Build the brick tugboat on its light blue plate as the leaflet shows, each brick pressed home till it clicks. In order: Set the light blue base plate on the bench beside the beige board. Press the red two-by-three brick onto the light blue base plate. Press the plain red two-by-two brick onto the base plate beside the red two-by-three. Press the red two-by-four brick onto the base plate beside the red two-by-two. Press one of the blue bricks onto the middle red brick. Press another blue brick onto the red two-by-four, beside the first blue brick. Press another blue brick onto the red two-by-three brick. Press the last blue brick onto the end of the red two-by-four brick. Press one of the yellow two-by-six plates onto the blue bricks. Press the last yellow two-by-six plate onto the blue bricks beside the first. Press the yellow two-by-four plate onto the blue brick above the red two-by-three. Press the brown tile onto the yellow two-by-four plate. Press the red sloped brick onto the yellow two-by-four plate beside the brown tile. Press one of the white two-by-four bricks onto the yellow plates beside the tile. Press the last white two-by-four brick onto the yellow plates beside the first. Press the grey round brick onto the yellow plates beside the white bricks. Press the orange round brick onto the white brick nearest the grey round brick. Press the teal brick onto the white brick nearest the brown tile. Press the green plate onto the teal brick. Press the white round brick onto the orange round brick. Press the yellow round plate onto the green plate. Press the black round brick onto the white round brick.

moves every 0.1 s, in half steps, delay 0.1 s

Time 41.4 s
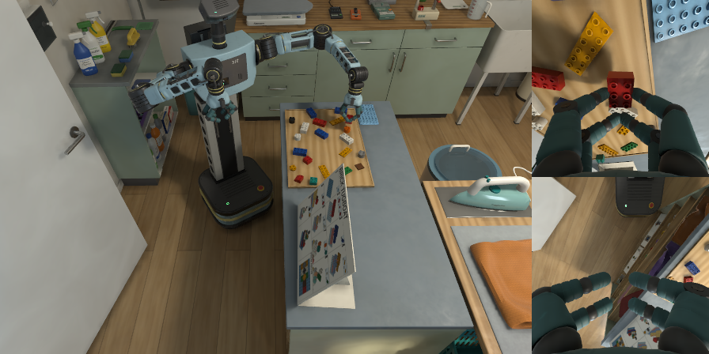C549 R446723528500600500586500551019t519482609i519517609m481517609r481483609e375697530 L594775594494598479597500474025t519520630i519479631m481495626r481505626e558712672

L609500644502468499500
L602508636502470499500
L591518624502472499500t500477491i500536481m500518489r500482489
L570530597502478499500
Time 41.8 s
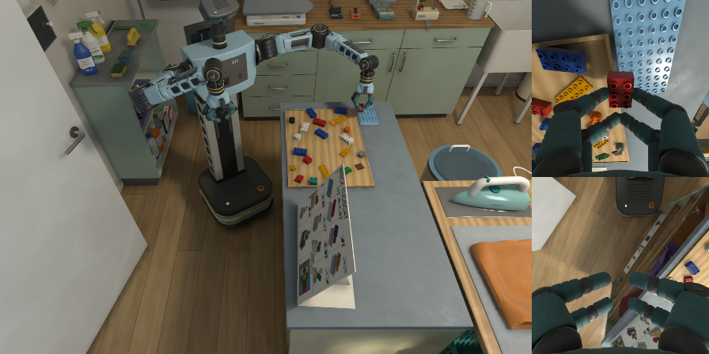C549 R446723528500600500586500551019t519482609i519517609m481517609r481483609e375697530 L612775615497598479600501491025t519520630i519479631m481495626r481505626e556715678

L544540564503486497500
L524538534503492497500
hold
hold
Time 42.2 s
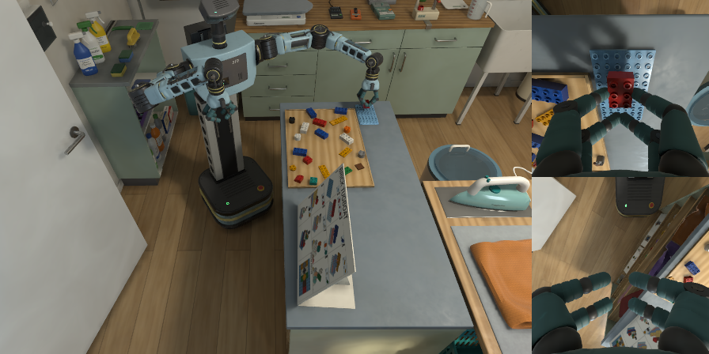C549 R446723528500600500586500551019t519482609i519517609m481517609r481483609e375697530 L620781625499598479600501499025t519520630i519479631m481495626r481505626e556715678

hold
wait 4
L496498500i500535481
hold
hold
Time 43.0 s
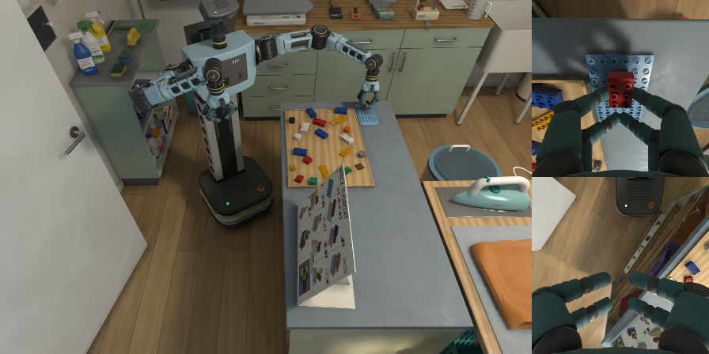C549 R446723528500600500586500551019t519482609i519517609m481517609r481483609e375697530 L620782626500598480600500499025t519520630i519479631m481495626r481505626e556716678

hold
L496508501498500501500
L496516501497500503500
L496520501
L496518501
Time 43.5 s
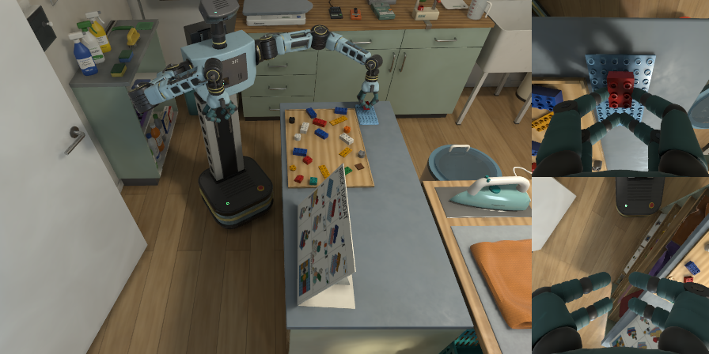C549 R446723528500600500586500551019t519482609i519517609m481517609r481483609e375697530 L620784626499598479600501499025t519520630i519479631m481495626r481505626e556716677

L498516501
L498518501
L498522501
L498528501
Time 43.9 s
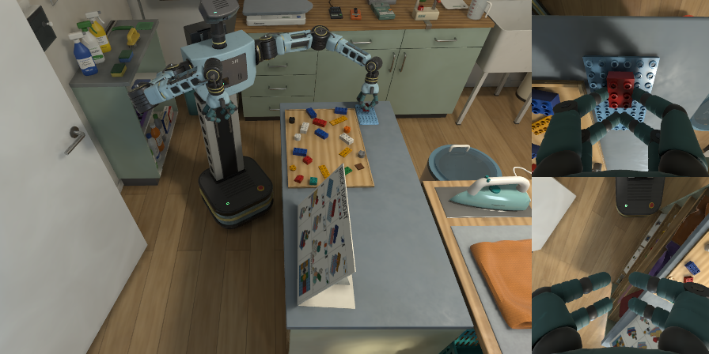C549 R445723528500600500586500551019t519482609i519517609m481517609r481483609e375697530 L620786625499598479600501499025t519521630i519480631m481495626r481505626e557716676

L499528503
L499526503t500475489i500536481m500519488r500481488
L499520503t500474489i500537480m500520487r500480487
L499512503
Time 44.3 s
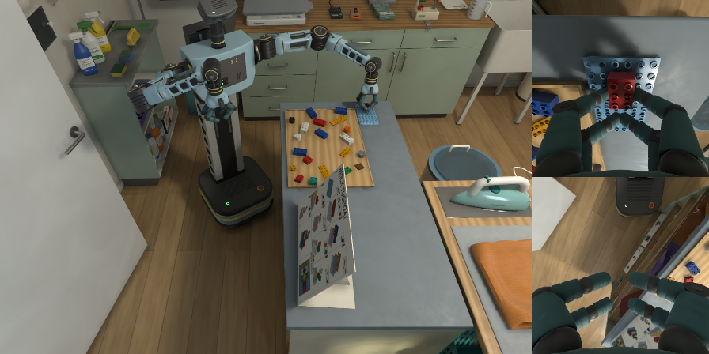C549 R445723528500600500586500551019t519482609i519517609m481517609r481483609e375697530 L620787625499598479600501499024t518521630i519480630m481495626r481505626e557716675

L499508503
L499504503
L499504503
hold
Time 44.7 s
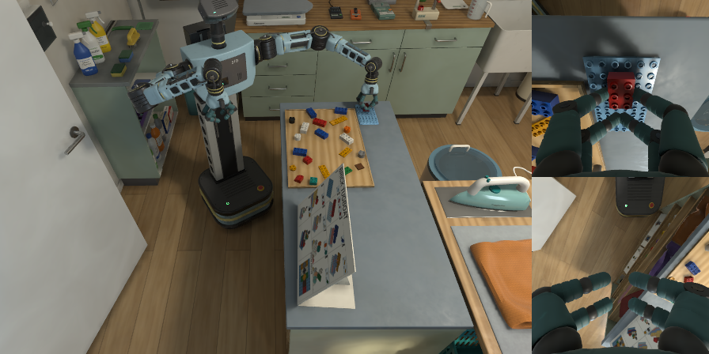C549 R446724528500600500586500551019t519482609i519517609m481517609r481483609e375697530 L620786625499598479600501499025t518521630i519480630m481495626r481505626e557716676

hold
hold
L498500501
L498494501
L498490501
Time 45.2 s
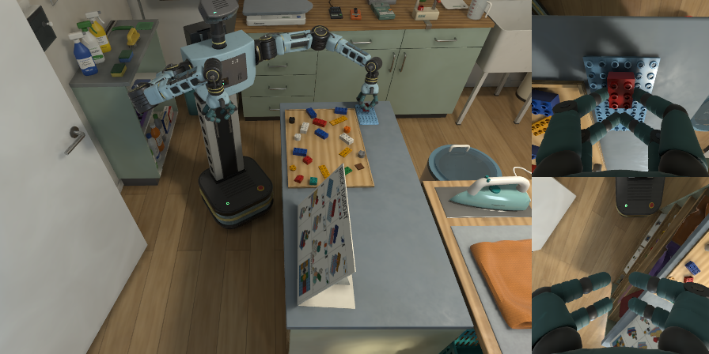C549 R446723528500600500586500551019t519482609i519517609m481517609r481483609e375697530 L620786625499598479600501499025t518521630i519480630m481495626r481505626e557716676

L498488501
L496488501
hold
hold
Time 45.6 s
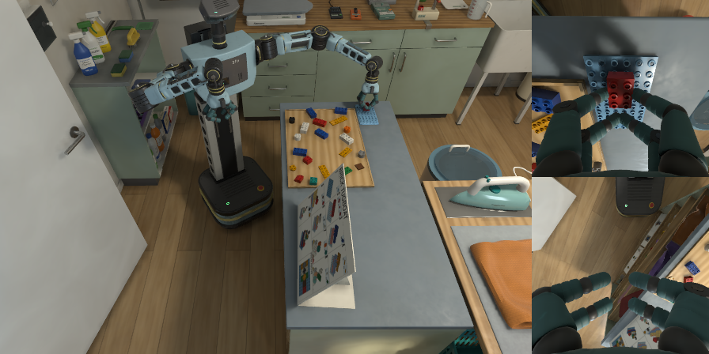C549 R446723528500600500586500551019t519482609i519517609m481517609r481483609e375697530 L620785625499598479600501499025t518520630i519479631m481495626r481505626e556716677

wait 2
L499500503
L499504503499498503500
L499508503
L498510501
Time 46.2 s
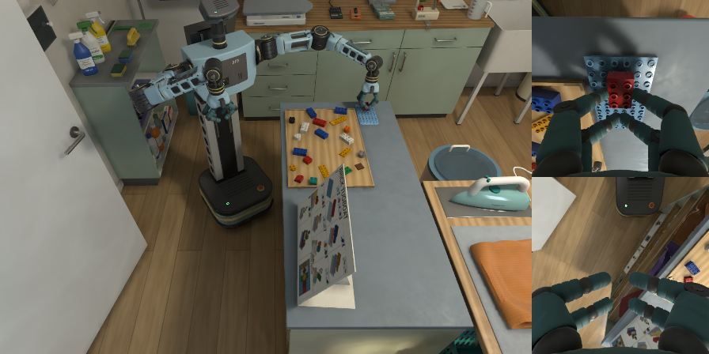C549 R446723528500600500586500551019t519482609i519517609m481517609r481483609e375697530 L620785626498598479600502500025t518520630i519479631m481495626r481505626e556716677

L498514501500500500500
L498516501
L496522501
L498528501
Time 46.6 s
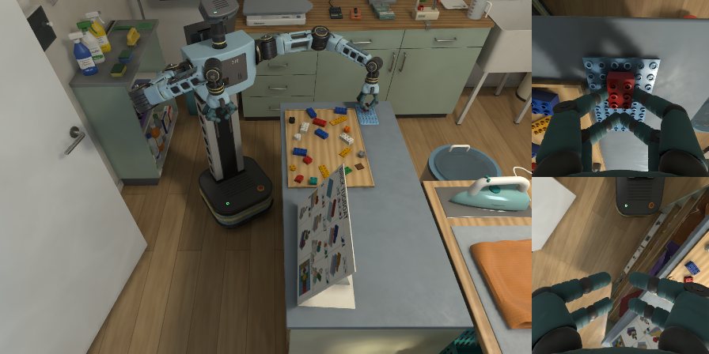C549 R445723528500600500586500551019t519482609i519517609m481517609r481483609e375697530 L620787626498598478600502500025t518520630i519479631m481495626r481505626e557716675

L498528501
L498520501
L498516501
L498508501
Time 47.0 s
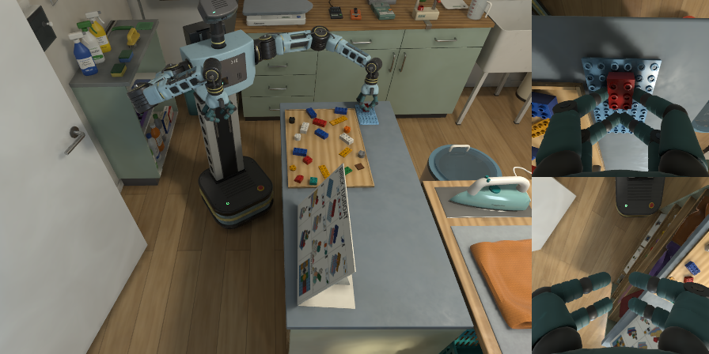C549 R445723528500600500586500551019t519482609i519517609m481517609r481483609e375697530 L620787626498598479600502500025t518520630i519480630m481495626r481505626e557716675

L498504501
L498500501
hold
L498500501
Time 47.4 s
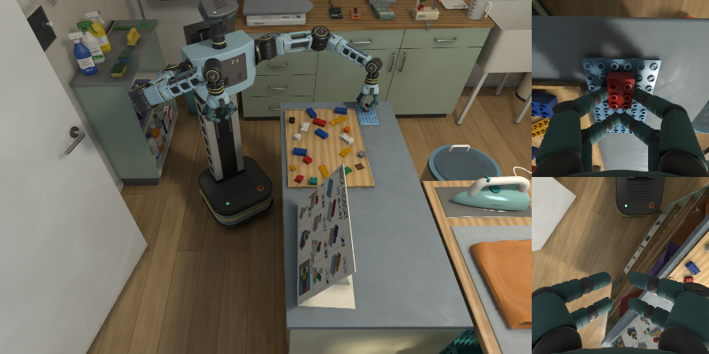C549 R446723528500600500586500551019t519482609i519517609m481517609r481483609e375697530 L620787626498598479600502500025t518520630i519479631m481495626r481505626e557716675

hold
hold
L498498501500500500500
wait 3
Lt500478491i500533483m500518489r500482489
Lt500491497i500515495m500508496r500492496
Lt500501500i500499500m500499500r500501500
Lt500503500i500497500m500496500r500504500
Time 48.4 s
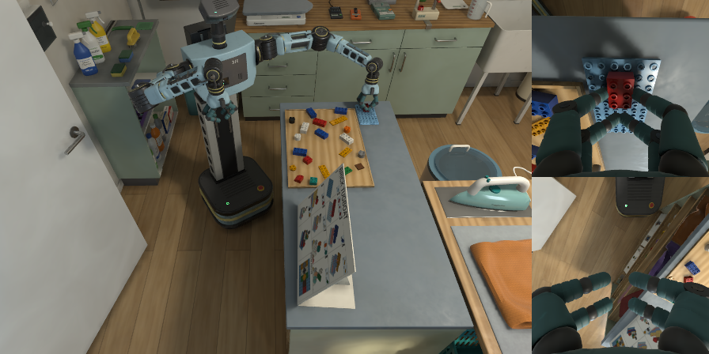C549 R446723528500600500586500551019t519482609i519517609m481517609r481483609e375697530 L620787626497598479600503500027t518521630i519478631m481494626r481506626e557716675

Lt500504500i500496500m500494500r500506500
Lt500508501i500492500m500484503r500516503
Lt500508501m500483504r500517504
Lt500503501i500497500m500485504r500515504
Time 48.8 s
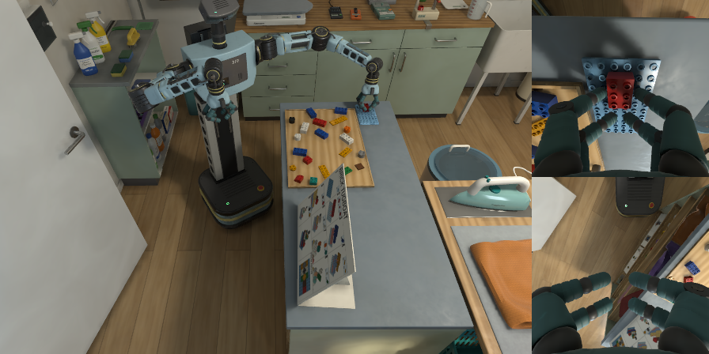C549 R446723528500600500586500551019t519482609i519517609m481517609r481483609e375697530 L620787626497598479600503500041t518529631i519472631m481482629r481518629e557716675

Lm500490502r500510502
L496480500499500496500
L493460498500502494500
L474442478500506494500
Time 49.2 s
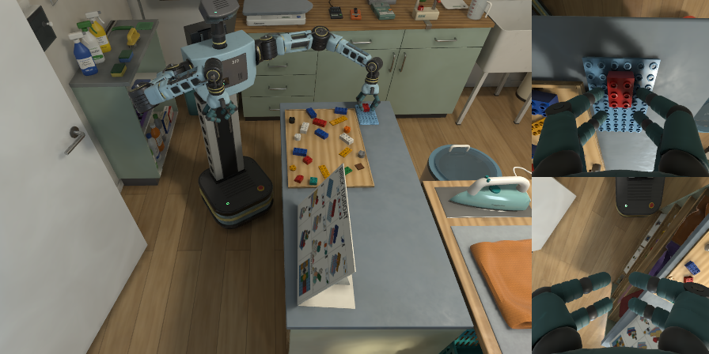C549 R446723528500600500586500551019t519482609i519517609m481517609r481483609e375697530 L620785626499598479600501500041t518528631i519471631m481473631r481527631e556716677

L450436449499514496500
L420448415500522500500
L397466390500528500500
L383482374500534500500
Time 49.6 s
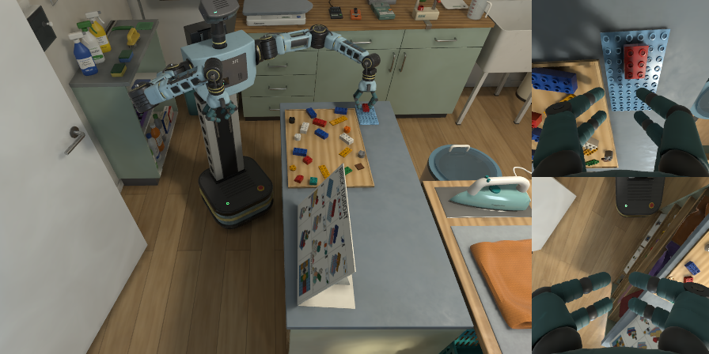C549 R446723528500600500586500551019t519482609i519517609m481517609r481483609e375697530 L610777614499598479599499490041t518528631i519471631m481472631r481528631e556715679

L375492366500536500500
L371496366501536502500
L370498364501536502500e517478429
L370498364499536503500e518474418
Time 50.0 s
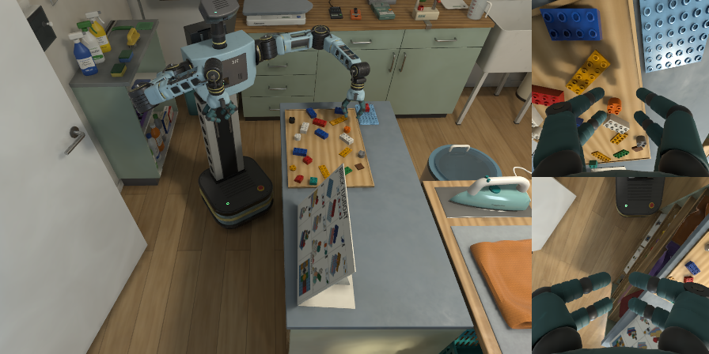C549 R446723528500600500586500551019t519482609i519517609m481517609r481483609e375697530 L593776596496598480596499473041t518528631i519471631m481472631r481528631e557714675

L370498364499538503500e514470404
L371500366499538503500
L371500366498536501500
L371500366498536501500
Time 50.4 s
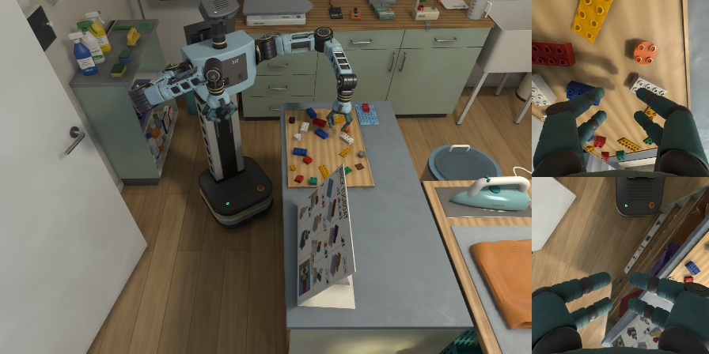C549 R446723528500600500586500551019t519482609i519517609m481517609r481483609e375697530 L570776571491598482588499452041t518528631i519471631m481472631r481528631e560709656

L371498366498536501500
L370498364498536501500
L371500366498536501500
L377502372498534501500
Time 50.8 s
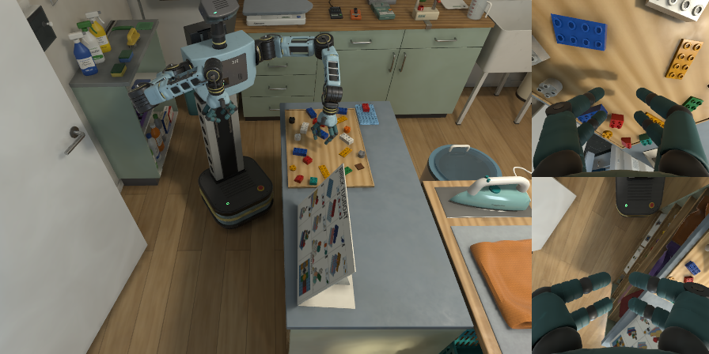C549 R446723528500600500586500551019t519482609i519517609m481517609r481483609e375697530 L550775550487598484576500436041t518528631i519471631m481472631r481528631e556708634

L387506385498532501500e444506372
L410514412498524501500
L438522440498516501500
L465522466498510501500
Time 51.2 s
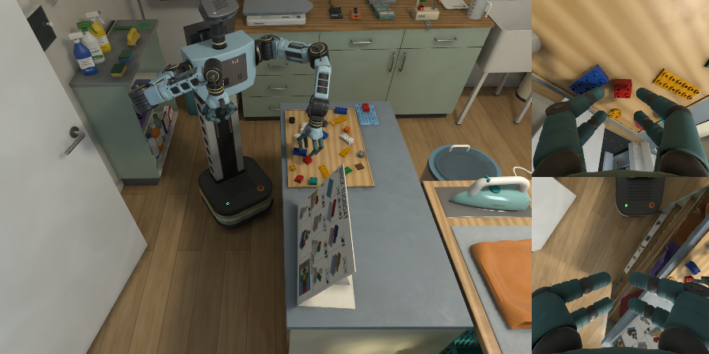C549 R446723528500600500586500551019t519482609i519517609m481517609r481483609e375697530 L534777534485598487566500425041t518528631i519471631m481472631r481528631e549709617

hold
L493506494
hold
hold
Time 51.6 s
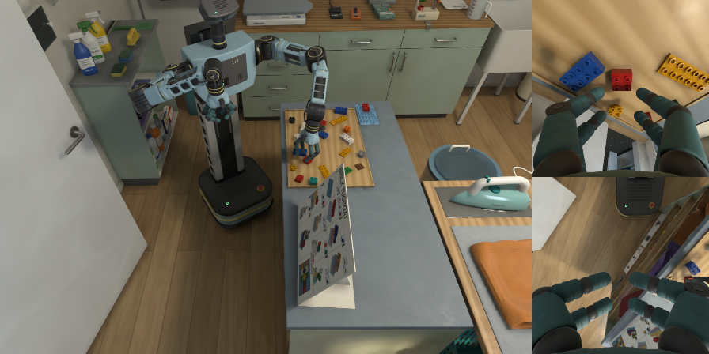C549 R446723528500600500586500551019t519482609i519517609m481517609r481483609e375697530 L532779532484598486564500423041t518528631i519471631m481472631r481528631e547710615

hold
hold
hold
L500500506
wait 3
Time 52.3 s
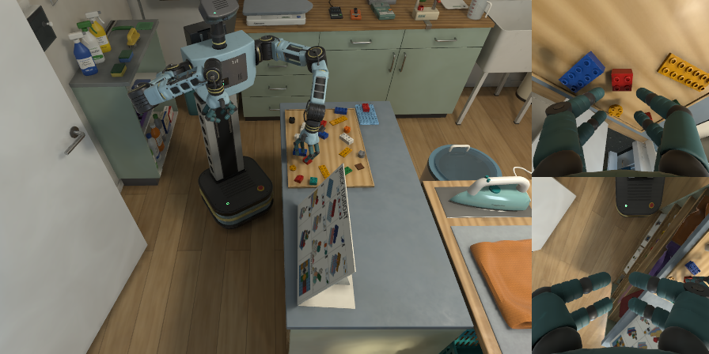C549 R446723528500600500586500551019t519482609i519517609m481517609r481483609e375697530 L532779532484598486564500423041t518528631i519471631m481472631r481528631e547710615

hold
L502514499500498500500
L504528499
L502538499500498500500
L502536499
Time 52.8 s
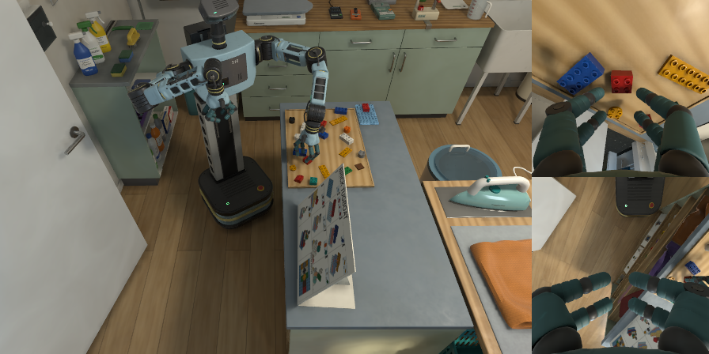C549 R446723528500600500586500551019t519482609i519517609m481517609r481483609e375697530 L533781532484598486565500424041t518528631i519471631m481472631r481528631e547711615

L500526500
hold
hold
hold
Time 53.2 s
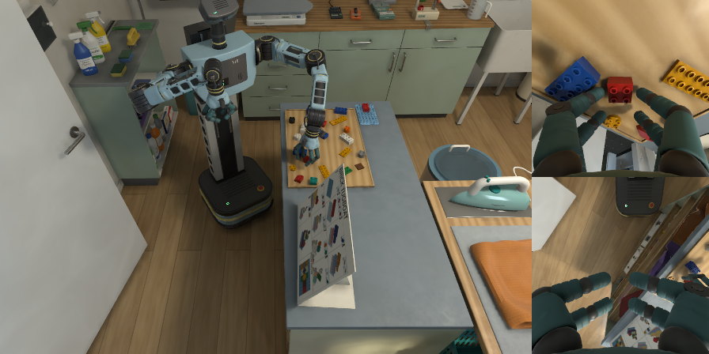C549 R446723528500600500586500551019t519482609i519517609m481517609r481483609e375697530 L533786532484598486565500424041t518528631i519471631m481472631r481528631e546714614

hold
Lt500489500i500512500m500511500r500489500
Lt500494499i500509499m500509499r500492499
Lt500496500i500503500m500503500r500497500
Lt500499500i500499500m500504501r500496501
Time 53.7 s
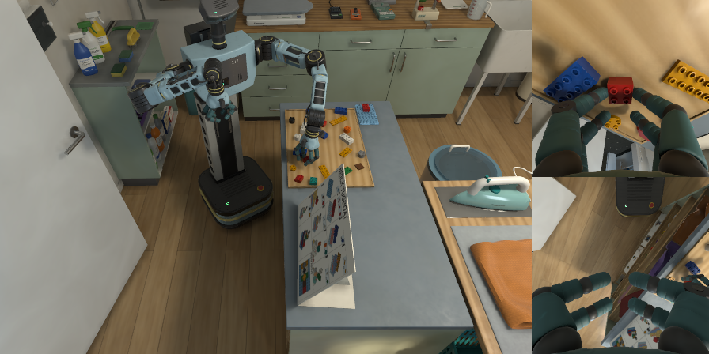C549 R446723528500600500586500551019t519482609i519517609m481517609r481483609e375697530 L533786532484598486565500424030t518523631i519477631m481479630r481521630e546714614

Lt501500500m500503501r500497501
hold
Lt500493498i500511497m500509497r500491497
Lt500482494i500526490m500522490r500478490
Lt499474489i500537481m500533481r500467481
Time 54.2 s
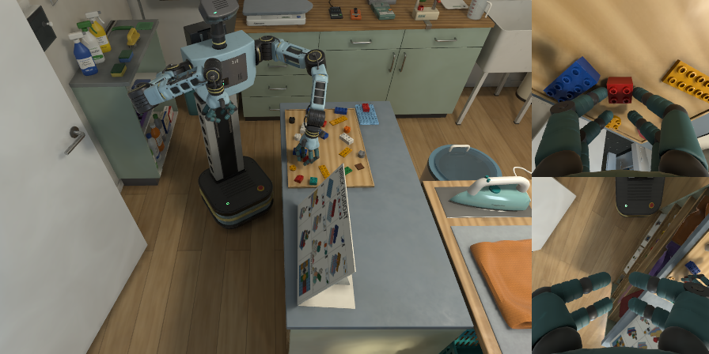C549 R446723528500600500586500551019t519482609i519517609m481517609r481483609e375697530 L533786532484598486565500424028t519521631i519478631m481485630r481515630e547714614

Lt500475488i500537480
L499488503t500475489m500520487r500480487
L499470503t500477490i500536482m500519489r500481489
L510448513500496500500
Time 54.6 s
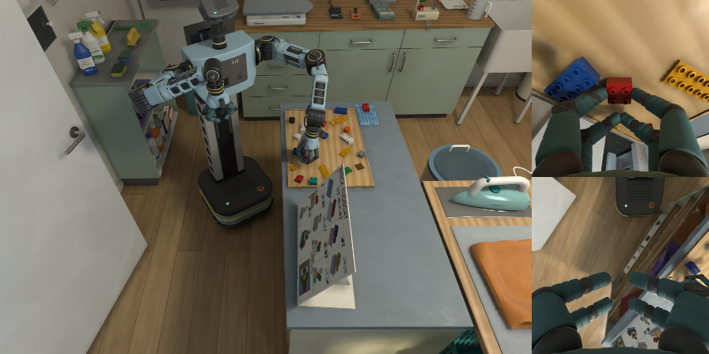C549 R446723528500600500586500551019t519482609i519517609m481517609r481483609e375697530 L533786532484598486565500424025t519519630i519478631m481495626r481505626e547713614

L528430532501490502500m500518489r500482489
L557434559501482502500t500478491i500535483r500482489
L586454589500476500500i500534483m500517489
L609476610500470500500t500479492i500534484m500517490r500483490
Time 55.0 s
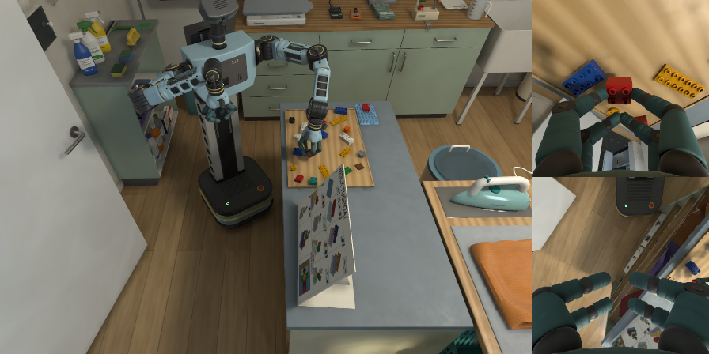C549 R445723528500600500586500551019t519482609i519517609m481517609r481483609e375697530 L539776537485598485570500428025t519519630i519478631m481495626r481505626e552708623

L620490621501466502500m500516490r500484490e543494621
L624496626503464501500e533498618
L623500628503464501500t500480492i500532485m500515491r500485491
L623502628502464499500
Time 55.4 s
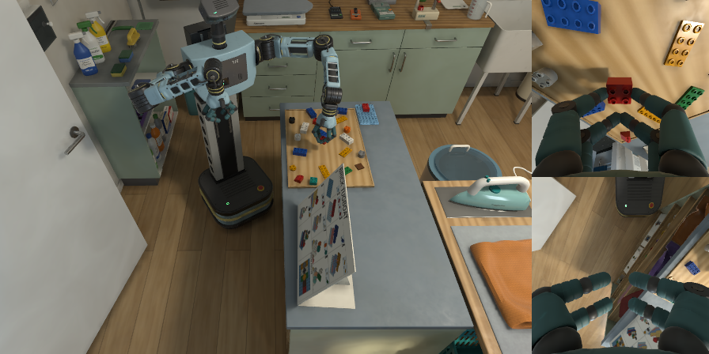C549 R446723528500600500586500551019t519482609i519517609m481517609r481483609e375697530 L558774555488598482582500442025t519519630i519478631m481495626r481505626e559708643

L623502628502464499500i499531486m500514492r500486492
L625502629502464499500i499531486
L625500629502464499500t500481492i499531486
L625500629502462499500
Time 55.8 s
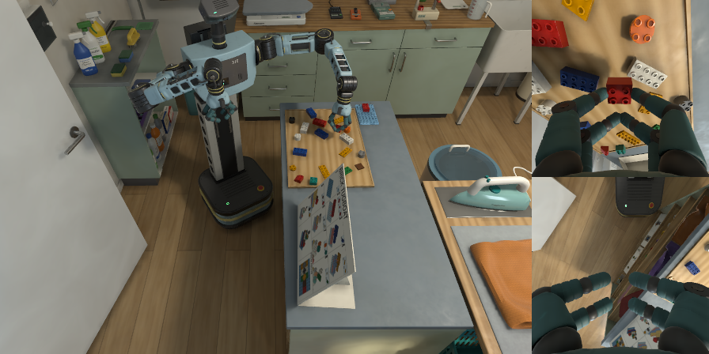C549 R446723528500600500586500551019t519482609i519517609m481517609r481483609e375697530 L576774573491598480590500457025t519519630i519478631m481495626r481505626e560710657

L625500629502462499500
L625500629502462499500
L623502630502464499500
L619504625502466499500
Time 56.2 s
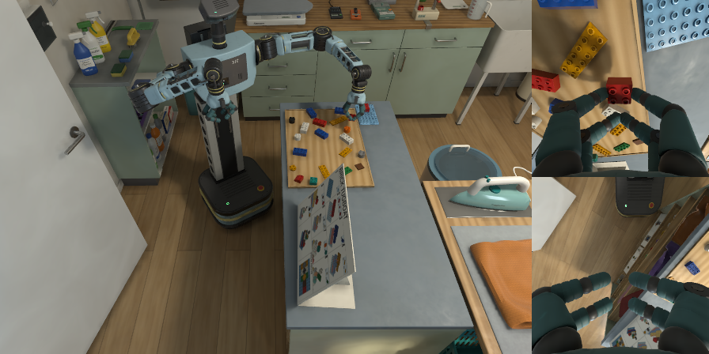C549 R446723528500600500586500551019t519482609i519517609m481517609r481483609e375697530 L597774593495598479597500477025t519519630i519478631m481495626r481505626e559713669

L609506614502468499500
L588512595502472499500
L560520567501480497500e500500494
L536522542
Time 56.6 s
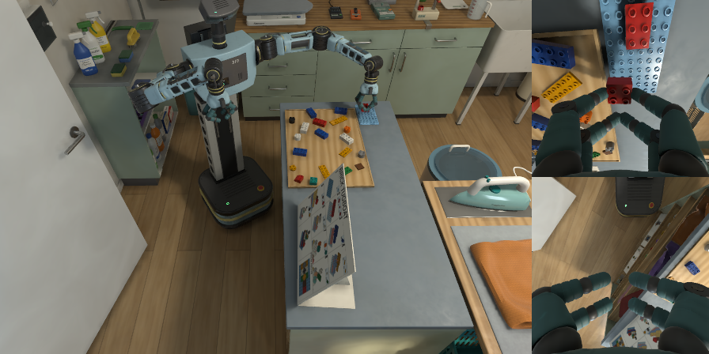C549 R446723528500600500586500551019t519482609i519517609m481517609r481483609e375697530 L616776612498598478600502496025t519519630i519478631m481495626r481505626e558714672

hold
L506506510
Lt500481493i499531486
L499500503502498499500i499531486
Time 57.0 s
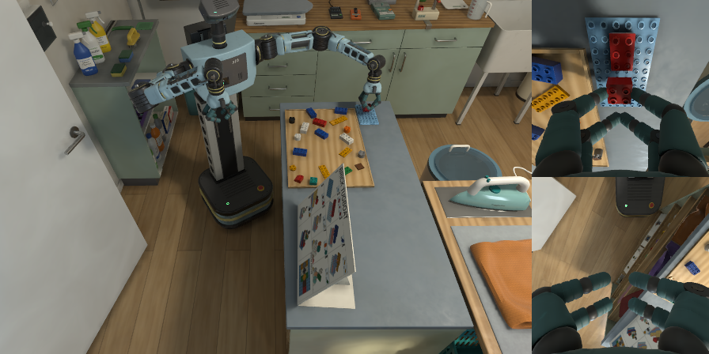C549 R446723528500600500586500551019t519482609i519517609m481517609r481483609e375697530 L620778616499598479600501499025t519519630i519478631m481495626r481505626e558714672

Li499531486
Li499531486
Li498531486
L497504499i498531487
L499518498500502500500i498530487r500487493
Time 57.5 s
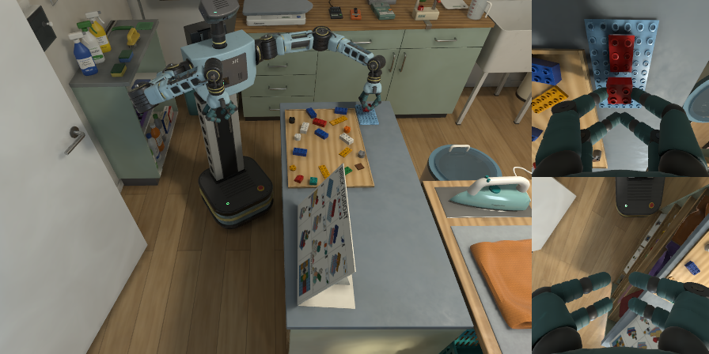C549 R446723528500600500586500551019t519482609i519517609m481517609r481483609e375697530 L620778616500598479600500500025t519519630i519478631m481495626r481505626e558714671

L499530498i498530487m500513493
L499536498t500482493i498530486
L498530501i498530487
L497518503500500500500i498530487
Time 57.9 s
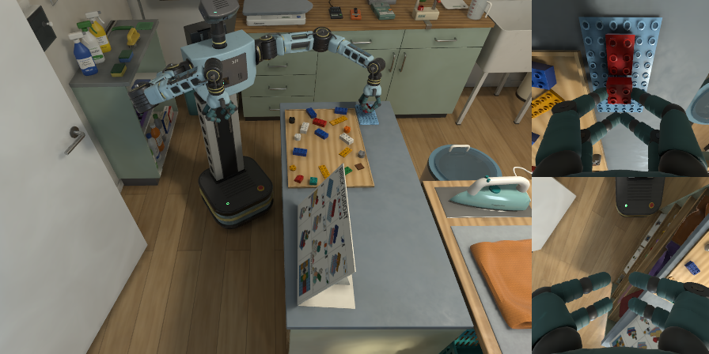C549 R446723528500600500586500551019t519482609i519517609m481517609r481483609e375697530 L620783615499598479600501499025t519519630i519478631m481495627r481506626e558715669

L498510505i498530487
L498506505i498530487
L497508503t500482494i498530487m500512493r500488493
L496512501i498529487
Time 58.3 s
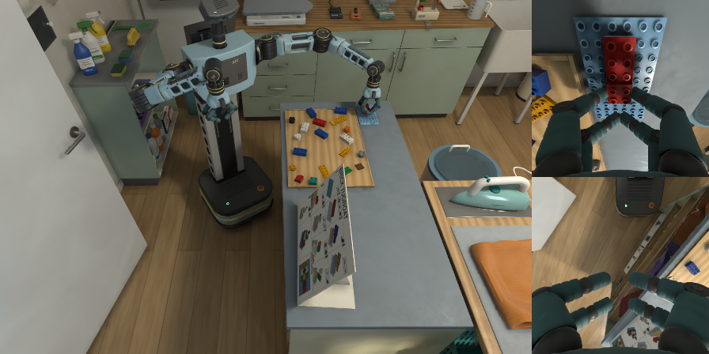C549 R446723528500600500586500551019t519482609i519517609m481517609r481483609e375697530 L620786616499598479600501499025t519519630i519478631m481495627r481506626e559716669

L496516501i498529487
L496520501i498529487
L498522501t500482494i498528488r500488494
L498518501i498528488m500512494
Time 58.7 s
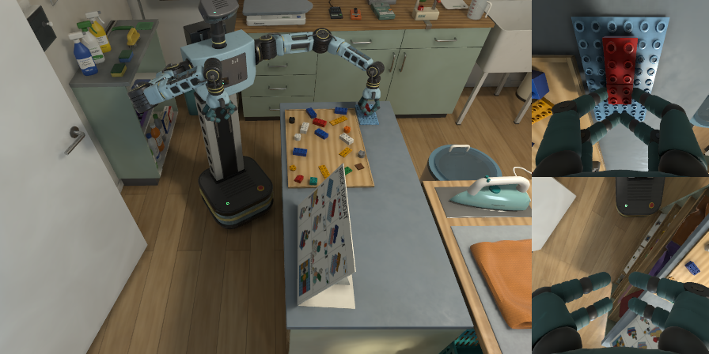C549 R446723528500600500586500551019t519482609i519517609m481517609r481483609e375697530 L620787616499598480600501499025t518520631i519479630m481495627r481506626e559716669

L498512501i498528488
L498508501
L498502501
L498500501t500482493i500527489m500511494r500489494
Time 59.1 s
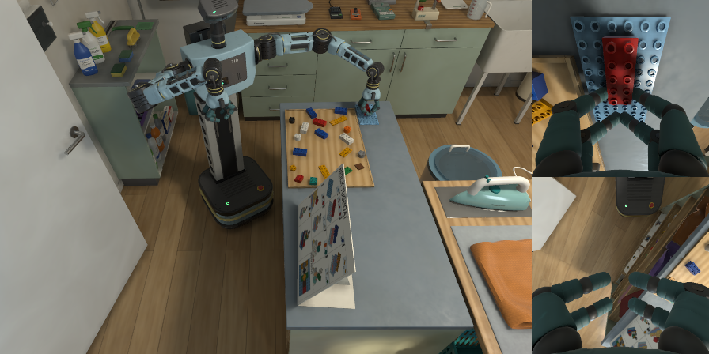C549 R445723528500600500586500551019t519482609i519517609m481517609r481483609e375697530 L620787616499598480600501499025t518520631i519479630m481495627r481506627e559716668

L498498501
hold
hold
hold
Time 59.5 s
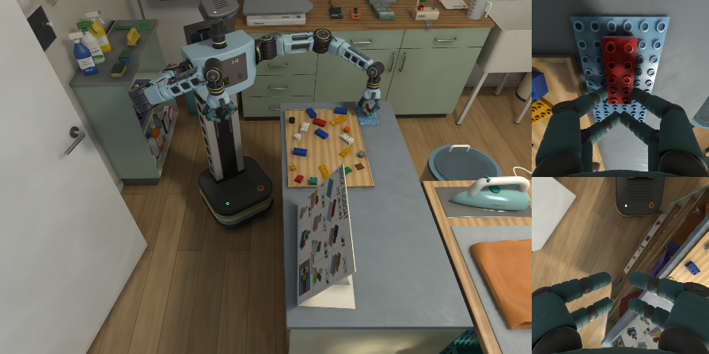C549 R446723528500600500586500551019t519482609i519517609m481517609r481483609e375697530 L620787616499598480600501499025t518520631i519478631m481495627r481506627e559716669

Lt500491497i500514495m500506497r500494497
Lt500499500i500500499m500501500r500500501
Lt500502500i500498500m500498500r500502500
Lt500504500i500496500m500496500r500504500
Lt500509500i500492500m500485502r500514501
Lt500510500i500491500m500483503r500517503
Lt500505500i500496500m500484503r500516503
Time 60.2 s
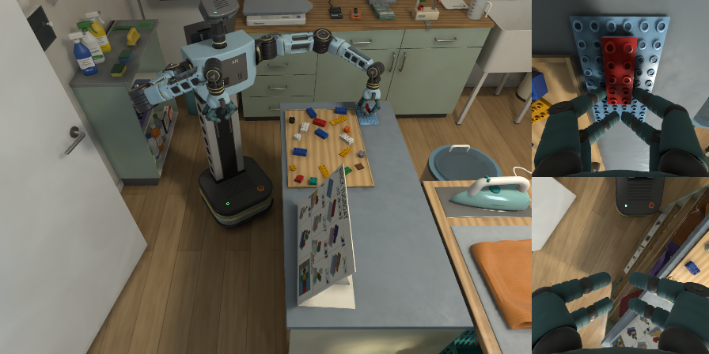C549 R446723528500600500586500551019t519482609i519517609m481517609r481483609e375697530 L620787616499598480600501499038t518526631i519472631m481487628r481514628e559716669

Li500501500m500489502r500511502
L496486501t500498500
L496468501m500496501
L482450498501516497500
